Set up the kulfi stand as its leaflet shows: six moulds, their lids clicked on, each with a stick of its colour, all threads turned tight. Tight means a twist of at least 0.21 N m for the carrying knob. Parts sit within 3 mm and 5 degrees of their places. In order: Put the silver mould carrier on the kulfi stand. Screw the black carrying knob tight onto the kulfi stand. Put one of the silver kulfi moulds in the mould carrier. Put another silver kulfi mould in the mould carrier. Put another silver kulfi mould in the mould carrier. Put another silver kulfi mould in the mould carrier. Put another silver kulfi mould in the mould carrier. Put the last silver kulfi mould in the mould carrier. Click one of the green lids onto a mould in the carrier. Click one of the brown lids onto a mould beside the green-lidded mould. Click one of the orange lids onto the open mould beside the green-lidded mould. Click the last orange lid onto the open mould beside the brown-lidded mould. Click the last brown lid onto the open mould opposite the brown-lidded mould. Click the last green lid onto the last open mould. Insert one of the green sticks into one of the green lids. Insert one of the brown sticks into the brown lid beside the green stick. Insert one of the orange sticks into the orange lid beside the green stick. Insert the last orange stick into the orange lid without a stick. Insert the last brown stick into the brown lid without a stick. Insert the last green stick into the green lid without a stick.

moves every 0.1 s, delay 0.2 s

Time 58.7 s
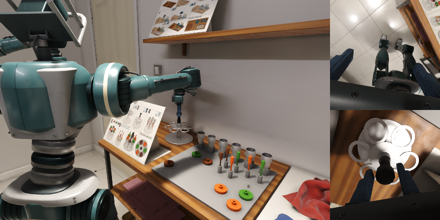C516 R521590520500600500500500400042e527526446 L368536475499600500600501492110e297499460

R500500500500444501500
R500500500500444500500
R500500500500445500500e500499499
R500500500500455501500
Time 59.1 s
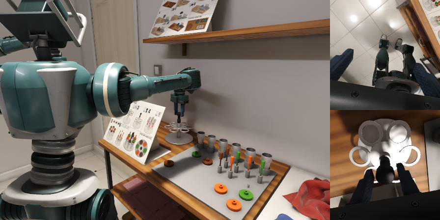C516 R521589520499600500573500432042e527527446 L368536475499600500600501492110e297499460

R500500500500467501500
R500501500500482500500
hold
hold
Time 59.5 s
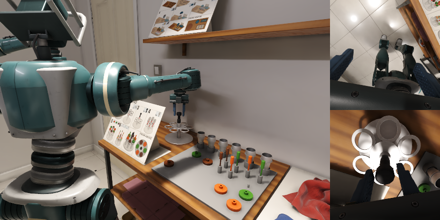C516 R521590520499600500599501484042e527527446 L368536475499600500600501492110e297499460

R500499500500500500460
R500499500500500500460
R500500500500500500461
hold
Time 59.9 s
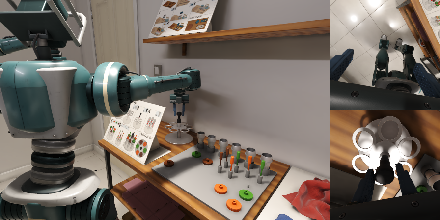C516 R521589520500600500599500487034e527527446 L368536475499600500600501492110e297499460

R500500500500502500500
R500501500500509500500
R500501500500518500500
R500502500500534499500
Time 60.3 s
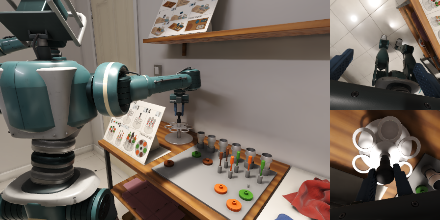C516 R521589520500600500599500484030e527527446 L368536475499600500600501492110e297499460

R500502500500548499500
R500502500500554499500e500498499
R500502500499556499500
R500501500499557499500
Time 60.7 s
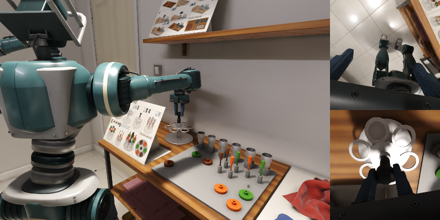C516 R521590520499600500576501435030e527527446 L368536475499600500600501492110e297499460

R500501500499556499500
R500501500499556499500e499497501
R500501500499556499500
R500501500499556499500
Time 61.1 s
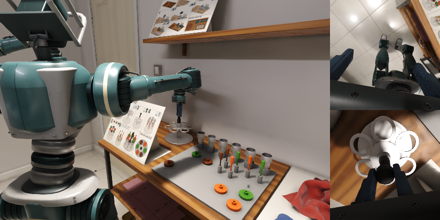C516 R521590520499600501505501400030e527527446 L368536475499600500600501492110e297499460

R500501500499556500500
R500501500499557500500e498497503
R500501500499554500500
R500501500499542500500
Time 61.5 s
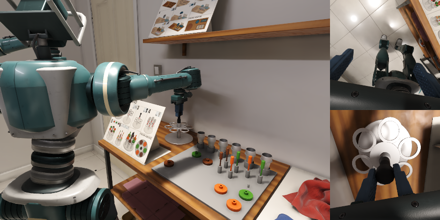C516 R521590520500600501431501428030e527526446 L368536475499600500600501492110e297499460

R500501501499528500500
R500501501500518500500
R500501500500513500500
hold
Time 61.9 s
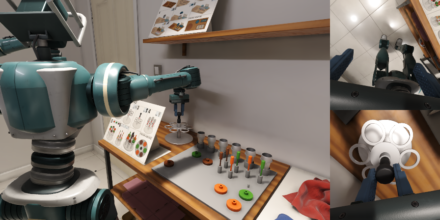C516 R521590521500600500404500473030e527525446 L368536475499600500600501492110e297499460

hold
hold
R500501500500502500514
hold
hold
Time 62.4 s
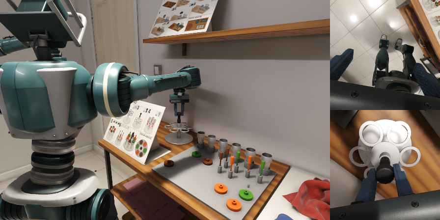C516 R521590521500600500402500479030e527525446 L368536475499600500600501492110e297499460

hold
hold
hold
R500488500
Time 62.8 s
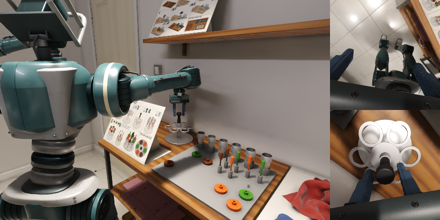C516 R521590520500600500402500481044e527525446 L368536475499600500600501492110e297499460

R501477499500499500510
R504477493500496500500
R507485487500492500500
R512495479500487501500
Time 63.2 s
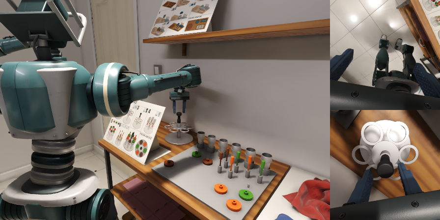C516 R521584520500600500402500480051e527523446 L368536475499600500600501492110e297499460

R516502474500483501500
R519507471500481500500
R521509472500481500500
R523512473499481500500
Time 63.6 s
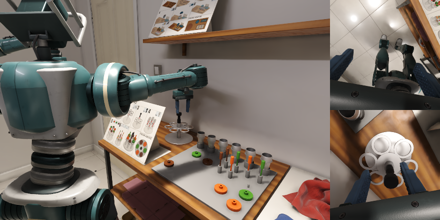C516 R526582511500600501408500460054e532523437 L368536475499600500600501492110e297499460

R524514474499481500500
R525515476500480500500
R527515478500480500500
R528515479499481500500
